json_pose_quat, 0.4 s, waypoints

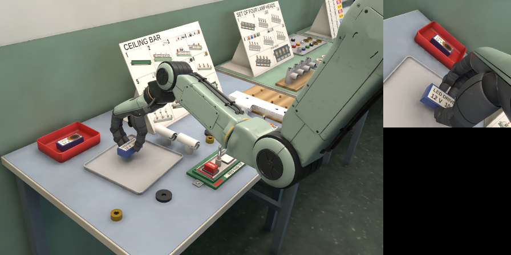R 659 -102 58, 0 0 -100, 100 5 0, 27, tips 20 33 148, 31 79 150, 8 79 150, -13 49 71. Base. Camera 57 527 624, 47 -73 -50, -82 -57 7
{"arm": {"position": [0.659, -0.102, 0.058], "rotation": [0.003, 0.689, 0.725, 0.000], "gripper": 0.027, "thumb": [0.020, 0.033, 0.148], "index": [0.031, 0.079, 0.150], "middle": [0.008, 0.079, 0.150], "ring": [-0.013, 0.049, 0.071]}, "base": [0.000, 0.000, 0.000]}

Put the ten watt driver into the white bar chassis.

{"arm": {"position": [0.589, -0.162, 0.079], "rotation": [-0.003, 0.701, 0.714, 0.001], "gripper": 0.012, "thumb": [0.021, 0.047, 0.144], "index": [0.030, 0.071, 0.148], "middle": [0.008, 0.071, 0.148], "ring": [-0.013, 0.051, 0.067]}}
